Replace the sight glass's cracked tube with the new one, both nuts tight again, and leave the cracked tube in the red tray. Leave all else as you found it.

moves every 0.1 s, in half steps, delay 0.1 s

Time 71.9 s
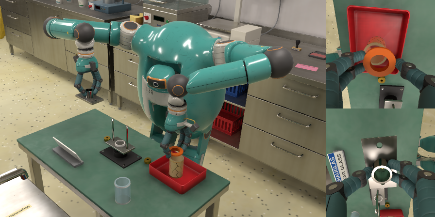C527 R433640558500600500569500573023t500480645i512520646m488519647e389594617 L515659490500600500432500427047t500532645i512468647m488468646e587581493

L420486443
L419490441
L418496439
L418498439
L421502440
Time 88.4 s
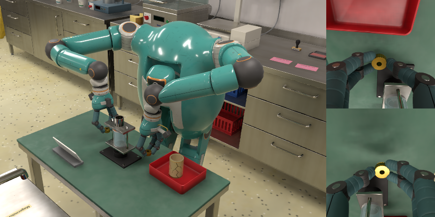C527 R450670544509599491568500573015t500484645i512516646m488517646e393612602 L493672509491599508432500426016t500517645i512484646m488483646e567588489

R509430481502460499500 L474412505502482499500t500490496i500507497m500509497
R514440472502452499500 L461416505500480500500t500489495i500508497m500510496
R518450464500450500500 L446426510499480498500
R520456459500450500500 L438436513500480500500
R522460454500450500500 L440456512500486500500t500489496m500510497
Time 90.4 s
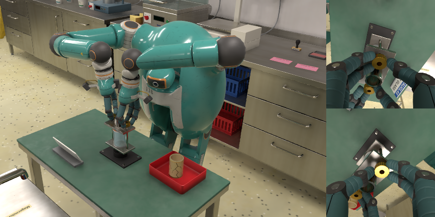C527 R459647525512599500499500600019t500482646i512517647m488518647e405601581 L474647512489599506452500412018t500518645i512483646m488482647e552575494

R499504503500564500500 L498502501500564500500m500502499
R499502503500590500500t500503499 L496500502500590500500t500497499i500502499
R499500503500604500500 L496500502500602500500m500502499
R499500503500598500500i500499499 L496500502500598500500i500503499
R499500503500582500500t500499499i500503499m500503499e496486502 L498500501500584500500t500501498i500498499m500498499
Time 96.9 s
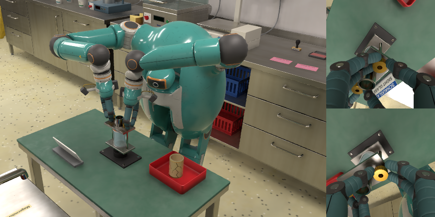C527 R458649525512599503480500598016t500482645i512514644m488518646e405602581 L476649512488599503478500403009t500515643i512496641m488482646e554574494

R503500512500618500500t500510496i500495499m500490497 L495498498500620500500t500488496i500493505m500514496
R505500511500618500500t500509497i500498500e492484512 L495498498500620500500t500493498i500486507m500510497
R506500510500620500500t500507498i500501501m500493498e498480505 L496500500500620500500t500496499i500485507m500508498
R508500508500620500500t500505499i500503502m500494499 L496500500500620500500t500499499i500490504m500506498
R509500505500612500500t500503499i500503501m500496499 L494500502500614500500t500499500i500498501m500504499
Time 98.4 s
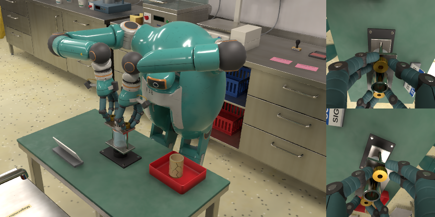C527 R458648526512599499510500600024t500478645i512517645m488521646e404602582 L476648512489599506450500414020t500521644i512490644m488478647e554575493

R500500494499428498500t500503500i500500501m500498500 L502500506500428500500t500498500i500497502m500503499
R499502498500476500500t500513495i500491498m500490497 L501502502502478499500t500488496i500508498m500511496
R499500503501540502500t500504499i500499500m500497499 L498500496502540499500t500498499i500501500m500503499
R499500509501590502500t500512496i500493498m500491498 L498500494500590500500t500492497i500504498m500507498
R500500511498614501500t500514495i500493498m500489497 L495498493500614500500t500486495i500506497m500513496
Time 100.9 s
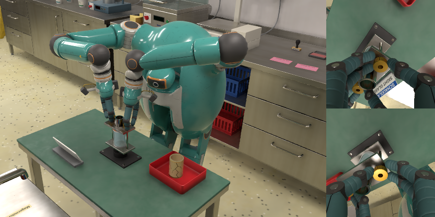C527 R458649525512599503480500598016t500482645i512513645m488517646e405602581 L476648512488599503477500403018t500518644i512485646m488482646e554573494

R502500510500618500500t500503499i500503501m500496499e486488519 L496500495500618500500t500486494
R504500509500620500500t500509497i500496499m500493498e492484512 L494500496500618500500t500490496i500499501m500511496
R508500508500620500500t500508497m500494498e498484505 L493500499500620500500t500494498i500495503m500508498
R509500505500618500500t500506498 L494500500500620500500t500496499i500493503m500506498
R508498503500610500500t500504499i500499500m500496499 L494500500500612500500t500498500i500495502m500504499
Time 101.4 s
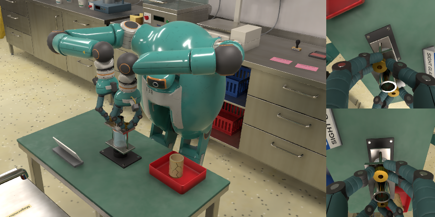C527 R458649527508599490576500565015t500483645i512512645m488518646e402599585 L475648511496599512404500473011t500516644i512495643m488482646e550582492

R507498501500574500500t500501500i500501501m500498500 L496500502500572500500t500499499i500501499m500502499
R502500499500524500500t500499500i500503500m500501500 L500500500500522500500t500500499i500504498m500499500
R497500499500460500500t500498500i500504500m500502500 L504500500500460500500t500501499i500502498m500498500
R495500498502410499500t500497500i500505500m500503500 L509500501500410500500t500502500i500499499m500496500e527480497
R494500496502386499500 L509500501500386500500m500497500e532472499
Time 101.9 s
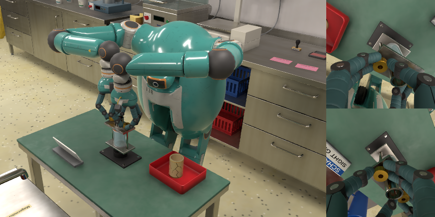C527 R459649528503599488596500529018t500481645i512513645m488520647e402598584 L474648511502599512401500513015t500519644i512493643m488481646e547584492

R493500494500382500500m500501500 L508500503500382500500m500499500
R495498493499380498500i500504501 L506498504500382500500m500501500
R497500493499380498500t500499500i500504501 L507500506500382500500
R499502492500382500500i500504501e514504481 L505500507500382500500
R501500491500390500500t500503500i500499501m500496500e517500478 L503500507500388500500t500498501i500491504m500503500
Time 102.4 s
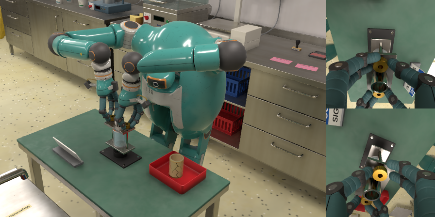C527 R458649526513599499510500599025t500478645i512519646m488521647e404602583 L476649512489599506449500414018t500520644i512492642m488479646e554575493

R500498496500426500500t500508498i500494499m500493498 L502500506500426500500t500491498i500499502m500508498
R499500498500476500500t500503500i500498500m500497500 L501500502502478499500t500480491i500509497m500516494
R499500503498540501500t500508497i500494498m500494498 L499500498502540499500t500475487i500518492m500520492
R499500509498592501500t500513495i500492497m500490497 L498500494500590500500t500483492i500511496m500515495e499520492
R500500511500614500500t500509496i500494498m500492497 L496498495500616500500t500488495i500500501m500512496
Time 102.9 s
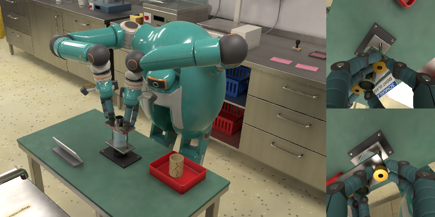C527 R458649525512599502480500598019t500481645i512516646m488518647e405602581 L476649512488599503478500402009t500515643i512496641m488482646e554574493

R502500510500618500500t500507498e488486518 L495498498500620500500t500493498i500490506m500510497
R506500508500618500500i500500501e493482514 L495500498500620500500t500496499i500488506m500507498
R506500508500618500500m500492498 L493500499500622500500t500498499m500505498
R508500508500620500500t500506498m500493498 L494500500500620500500t500499500i500496501m500504499
R509500505500612500500t500504499i500501500m500495499 L494500500500612500500t500499500m500502500
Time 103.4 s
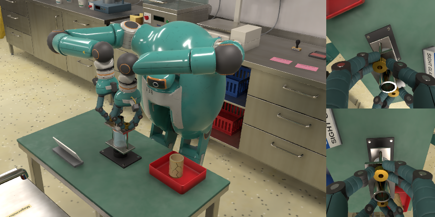C527 R458649527508599490576500565015t500483645i512511645m488518646e402599585 L475649511497599512404500472014t500517644i512490646m488482646e550581492

R505500502500572500500t500501500i500500499m500498500 L496500502500574500500t500499500i500501500m500501500
R503500501502530499500t500499500i500501500m500501500 L498500501500532500500t500499500i500501500m500499500
R501500502502508499500t500498500i500502500m500502500 Lt500501500i500499500m500498500
R500500500500502500500t500497499i500504500m500503499 Lt500503500i500497500m500496500
Ri500503500 Lm500496500
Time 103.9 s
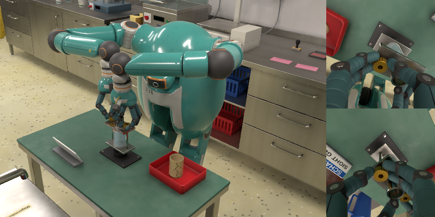C527 R459649528502599488599500515017t500481645i512512644m488519647e403598584 L474649511503599512404500528016t500519645i512490646m488481646e545584492

Rt500499500i500505501m500501500 Lt500502499i500497500m500499500
R500500500500492500500t500499501i500506502 L502500499500492500500t500501500i500494500
R497500499500452500500t500499501i500506502 L504500500500452500500i500492500
R494500496500408500500 L507500501500408500500t500501501i500493501e527480497
R491500495500386500500t500499500i500503500 L507500501500386500500
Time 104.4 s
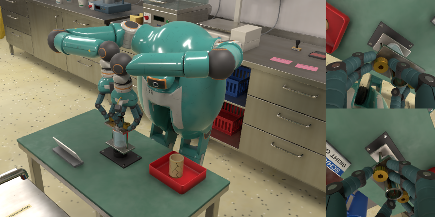C527 R459649527505599489593500538025t500478645i512519646m488521646e402599585 L474649511501599512400500504025t500522645i512482646m488478646e548583492

R494500496500382500500i500502500e499506503 L508500503500382500500
R495498493500382500500m500501500 L506498504500382500500i500499500
R497500493500382500500 L507498506500382500500i500499500
R499502492502380499500 L505502507500380500500
R501500491500388500500t500504500i500497500m500496500 L503500507500388500500t500496500i500503500m500504500e500466511
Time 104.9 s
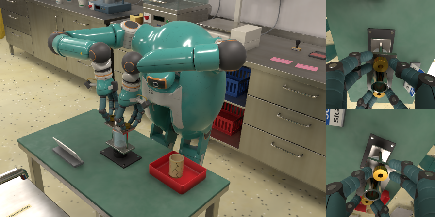C527 R458649526512599497521500598027t500478645i512521646m488522646e403601584 L476649512490599507440500420027t500522646i512479646m488479646e554577493

R500500496500428500500t500504499m500497499 L502498504500428500500t500492498i500506499m500506499
R500500500500478500500t500514495i500489497m500489497 L501500502502478499500t500497500i500503500m500503500
R499498503500540500500t500503499i500498499m500498499e494490511 L499500498502540499500t500493497i500505498m500505498
R500500506498590501500t500514495i500491497m500491497 L498500494500590500500t500486494i500509497m500511496
R500500511498614501500t500522490i500487495m500483494 L495500493500614500500t500484493i500510496m500512495
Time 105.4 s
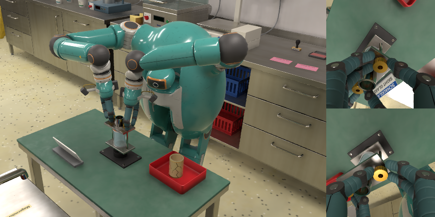C527 R458649525512599503480500598017t500482644i512515645m488518646e404602581 L476649512488599503478501403019t500518645i512483646m488482646e554574494

R503502512500618500500t500520491i500488495 L494500496500618500500t500486495m500513496
R505500511502618499500i500493497 L495498498500620500500t500489496i500502499m500512496
R506500510500618500500t500515494i500500501m500485495e498484505 L493498499500620500500t500492497i500499501m500510497
R510500509500618500500t500511496i500504503m500488497e502480499 L494500500500618500500t500494498i500496502m500508498
R509500507500612500500t500507498i500503502m500491498 L494500502501610502500t500496499m500505499
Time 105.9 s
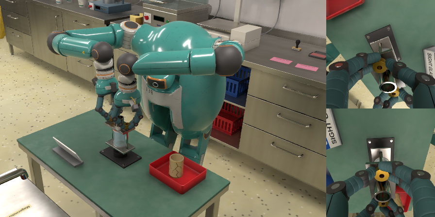C527 R458649527508599490576500565010t500485644i512505641m488518646e402599585 L474649511497599512404500473012t500516644i512492643m488481646e550582492

R508502503500574500500t500503499i500500499m500497499 L498500501500574500500t500498500i500500499m500502500
R505502502500522500500t500500499m500500499 L501500502500524500500t500500499m500499500
R500500500500458500500t500499499i500500498m500502499 L505500502500460500500t500501499i500500499m500498500
R495500498502410499500t500498499i500502499m500503500 L509500501500410500500t500502500i500498500m500497500e527478497
R494500496500386500500i500502500 L512498502499386498500t500502500
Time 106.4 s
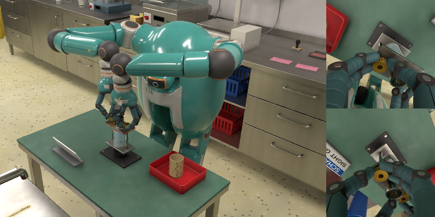C527 R459649528504599488596500529013t500482644i512506641m488519646e402598585 L474649511501599513401500513016t500518645i512490642m488480647e547584492

R495500493500382500500m500501501 L510498502499382498500m500500499
R497500493500382500500m500499500 L508500503500382500500t500500499
R496500491500380500500t500501500e510504487 L506500504500382500500t500499499
R499500492500380500500e515502483 L505500507500382500500
R501500493500388500500t500496502i500510506m500497501e518504480 L501498508500388500500t500499501i500494504m500502501
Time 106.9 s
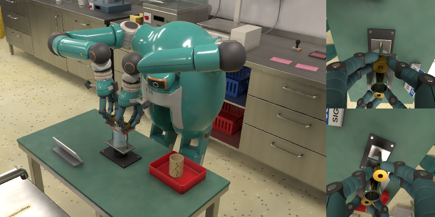C527 R458649526512599499510500599016t500481644i512508641m488521646e404601583 L476649512489599506449500414019t500520644i512488643m488480646e554575493

R500500496500428500500t500501501i500507505m500498500 L500500506500426500500t500499500i500495503m500501500
R499500498500478500500t500514495i500497500m500489496 L501502502499476498500t500488496i500505499m500510497
R499500503498540501500t500528487i500482492m500479491 L499500498500540500500t500477489i500517493m500518493
R499500507498590501500t500526487i500481492 L498500494502592499500t500477489i500517493m500518493
R500498511500614500500t500520491i500490497m500482494 L496498495502616499500t500483492i500509497m500516494
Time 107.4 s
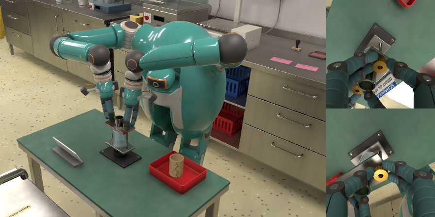C527 R458649525512599502480500598012t500483644i512507643m488517645e405602581 L476649512488599502478500402013t500516644i512491643m488482646e554574494

R503498512500620500500t500514494i500504503m500486496e486486519 L495498498500620500500t500487495i500498502m500514496e487526495
R505500513500622500500t500509497i500513507m500489497e491482515 L495498498500620500500t500491497i500491505m500511497
R507500512500620500500t500505499i500515507m500492498e496484506 L496498500500620500500t500494498i500489505m500509498
R508500510500620500500t500503499m500494498e502486499 L494500500501620502500t500497499i500490504m500506498
R509500507500614500500t500502499i500504501m500496499 L494500500501614502500t500498499i500496501m500504499
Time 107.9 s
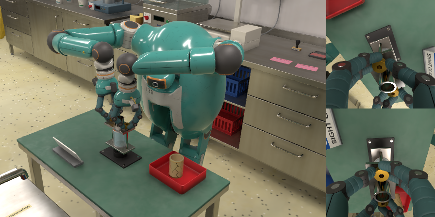C527 R458649527508599491576500565012t500484644i512507645m488518646e402599585 L474649511497599512404500472012t500516644i512493644m488481646e550581492

R506500504500574500500t500501499i500496498m500499500 L498500501500576500500t500499500i500503499m500501500
R503502501500522500500t500501499i500494497m500501500 L501500502500524500500t500499500i500505498m500499500
R497500499500458500500t500499500i500496498m500503500 L504500500500460500500t500501499i500503498m500497500
R495500498500410500500t500498500i500500499m500504500 L509500501500408500500t500502499i500499499m500496500
R494500496500386500500t500497500i500503500m500504500 L510500502500386500500
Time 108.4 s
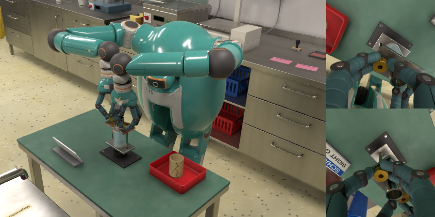C527 R459649527504599488596500529015t500482645i512507644m488520646e402598585 L474649511501599512401500514015t500518645i512492644m488480646e547584492

R495500493500382500500m500501500 L508500503500382500500m500499500e527470502
R495500493500382500500m500499500 L508500503500382500500m500501500
R497498493499382498500i500504501 L507498506500382500500i500499500
R499498492499380498500i500508501e514502481 L503498507502380499500i500497501
R501500491500388500500t500502501i500507503m500497500 L503500507502388499500t500503501i500492503m500504500
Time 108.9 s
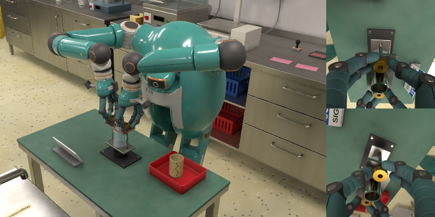C527 R458649526513599499511500599021t500479645i512511644m488522646e403601583 L476649512489599506449499414019t500520644i512490643m488479646e554575493

R500500494500428500500t500502499i500502501 L502500506500428500500t500499500i500496502m500503499
R501500497500478500500t500513496i500491498m500490497 L501500502500478500500t500488496i500506498m500510496
R500500504498540501500t500523489i500480492m500482493 L498500496500540500500t500476490i500517493m500518493
R499500509499590503500t500523489i500481492m500482493 L497500493500590500500t500474487i500521491m500521491e500520494
R500500511500614500500t500517493i500491497m500485495 L496498495500614500500t500479490i500513495m500520492
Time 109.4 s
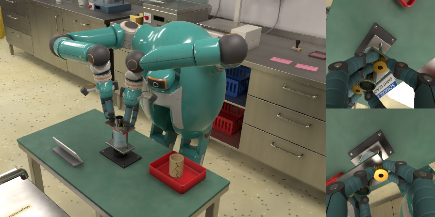C527 R458649525512599502480500598012t500483644i512508643m488518646e404602581 L476649512488599503477500403012t500516643i512492643m488482645e554574494

R503500512500620500500t500512495i500503502m500488496 L495498498500618500500t500483492i500502500m500518493
R505500513500620500500t500508497i500511506m500491497e490484513 L495500498500618500500t500489496i500496503m500515495
R506500510500620500500t500505499i500513507m500493498 L496500500500620500500t500494498i500492504m500511497
R508500510500620500500t500503500i500511505m500495499 L494500502500620500500t500497499i500491504m500508498
R509500507500612500500t500502499i500504501m500497499 L494500502500612500500t500498500i500494503m500505499
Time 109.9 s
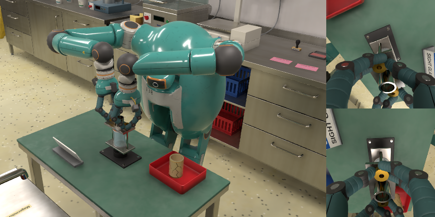C527 R458649527508599491576500565012t500484644i512506644m488519646e402599585 L474649511496599512404500472008t500515644i512501640m488481646e550582492

R506500504500574500500t500501499i500496498m500499500 L496500502500574500500t500498500i500501500m500501500
R503500501500524500500t500500499i500494497m500501500 L501500502500524500500t500499499i500505498m500499500
R497500499500460500500t500499499i500497498m500502500 L505500502500460500500t500500499i500503498m500497500e511486500
R495500498500408500500t500498500i500501499m500504500 L509500501499408498500t500502499i500500498m500496500
R494500496500386500500t500498500 L510500502499384498500
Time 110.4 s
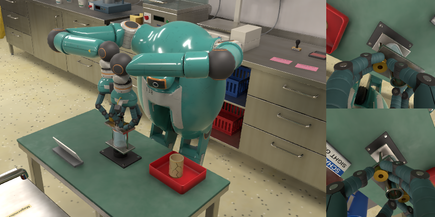C527 R459649527503599488596500529015t500481644i512507644m488520646e402598584 L474649511501599513401500514012t500518644i512498642m488480646e547584492

R495500493500382500500m500501500e500508500 L510500504500380500500m500499500
R497500493500382500500m500499500e506506493 L509500505500382500500i500497501m500502500
R497498493500382500500i500505501e510506487 L507500506500382500500i500497501
R497500493500380500500i500507501e514508481 L503500507500382500500i500497501
R499500492500388500500t500501501i500508503m500497500e517508478 L501500508500388500500t500503502i500484507m500503501
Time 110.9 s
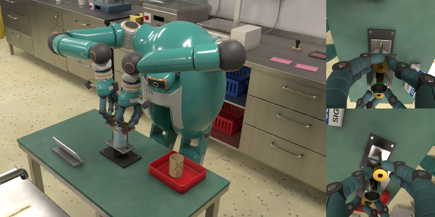C527 R458649526512599497521500598019t500479644i512510644m488521646e403600584 L476649512490599507440500420015t500520644i512498640m488479646e554577493

R502500495500428500500t500502500i500501501e511504485 L500498506500426500500t500498500i500489505m500504499
R502500499500478500500t500512496i500492498m500490497 L501498502500478500500t500485495i500501500m500513495
R500500504500540500500t500523489i500480492m500482493 L500500496500542500500t500473488i500516493m500520491
R499500507500590500500t500525488i500480492m500482492 L498500494500590500500t500481491i500516494m500516494
R500500511500614500500t500518493i500490497m500485495 L496500495500614500500t500484493i500510497
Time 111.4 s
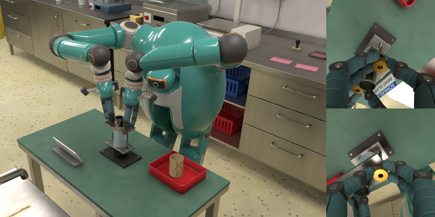C527 R458649525512599502480500598012t500483644i512507643m488517646e404601581 L476649512488599503477500403011t500516643i512493642m488482646e554574494

R503498512500620500500t500511496i500503503m500489497e487486521 L497500497500618500500t500488495i500500502m500514495e485526495
R505498513500620500500t500507498i500513506m500492498e491482515 L495500498500620500500t500493498i500492505m500510497
R507500512500620500500t500504499i500515506m500494498e497484508 L495500498500620500500t500496499i500489505m500507498
R508500510500620500500t500502499m500495498e502486499 L494500500500620500500t500498500i500489505m500505499
R509500507500614500500t500501499i500504501m500497499 L494500500500612500500t500499499i500495502m500503499
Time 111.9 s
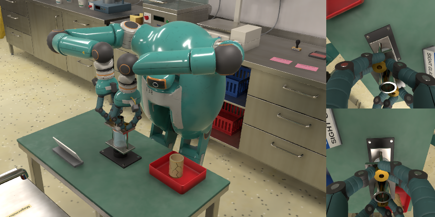C527 R458649527508599491576500565012t500483644i512507644m488519646e402599585 L474649511496599512404500473010t500516644i512497643m488481646e550581492

R506500504500574500500t500501500i500495499m500499500 L496500502500572500500i500503499m500501500
R503500501500530500500t500501499i500493497m500501500 L500500500500530500500t500499499i500507497m500499500
R502500499500508500500t500499500i500496498m500503500 Lt500501500i500504497m500497500
Rt500498500i500501499m500504500 L501500502500502500500t500502500i500500498m500496500
Rt500497500i500503500 Lt500502500i500497500
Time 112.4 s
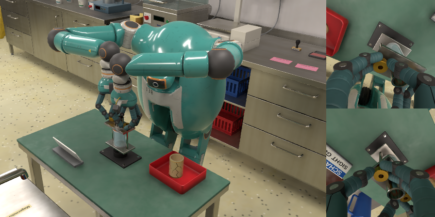C527 R459649527502599488599500515014t500481644i512506644m488520646e403597584 L474649511503599512404500527013t500519644i512496643m488481646e546584492

Rm500501500 L501500502m500499500
R498500501500492500500i500503500m500499500 L500500500500492500500m500501500
R496500500500452500500i500510501 L504500498500452500500
R493500499500408500500i500511502 L506500500500408500500t500499500i500499500
R494500496500386500500t500499501 L510500502500386500500
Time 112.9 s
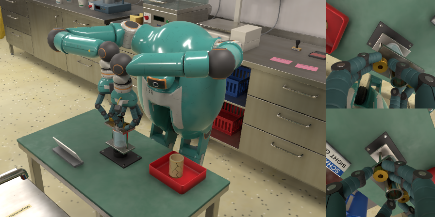C527 R459649527504599488596500529021t500478645i512511644m488522646e402597585 L474649511501599513401500514017t500521644i512494643m488479646e547584492

R495500493500382500500i500506502 L508500503499382498500e527470502
R495500493500382500500 L507500506499380498500
R495500493500382500500e508506488 L507500506500380500500
R499498492499380498500e515502483 L505498507500382500500
R501500491500388500500t500504500i500496500m500497500e518504480 L503498507500390500500t500502501i500489504m500503500
